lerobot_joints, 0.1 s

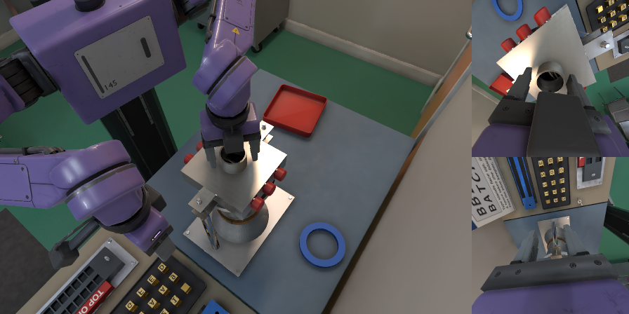R joints 116 33 80 73 -27 -125 -19, 574 -191 326, 0 0 -100, -98 -22 0, 51. L joints 136 5 50 73 -6 -96 45, 527 20 311, -1 0 -100, -51 -86 1, 72. Torso joints 741. Base. Camera 805 -171 823, -45 31 -84, 65 76 -6
{"right_j1.pos": 115.5, "right_j2.pos": 33.3, "right_j3.pos": 80.4, "right_j4.pos": 73.4, "right_j5.pos": -27.1, "right_j6.pos": -125.1, "right_j7.pos": -18.8, "right_grip.pos": 55, "left_j1.pos": 136.4, "left_j2.pos": 4.7, "left_j3.pos": 50.0, "left_j4.pos": 73.4, "left_j5.pos": -5.7, "left_j6.pos": -96.1, "left_j7.pos": 44.6, "left_grip.pos": 77, "t1.pos": 741.4, "forward.pos": 0.0, "left.pos": 0.0, "turn_left.pos": 0.0}

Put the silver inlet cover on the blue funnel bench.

{"right_j1.pos": 115.6, "right_j2.pos": 33.0, "right_j3.pos": 80.4, "right_j4.pos": 73.1, "right_j5.pos": -27.1, "right_j6.pos": -125.1, "right_j7.pos": -18.9, "right_grip.pos": 55, "left_j1.pos": 136.3, "left_j2.pos": 4.9, "left_j3.pos": 49.8, "left_j4.pos": 73.9, "left_j5.pos": -6.2, "left_j6.pos": -95.2, "left_j7.pos": 44.3, "left_grip.pos": 77, "t1.pos": 741.4, "forward.pos": 0.1, "left.pos": 0.0, "turn_left.pos": 0.0}
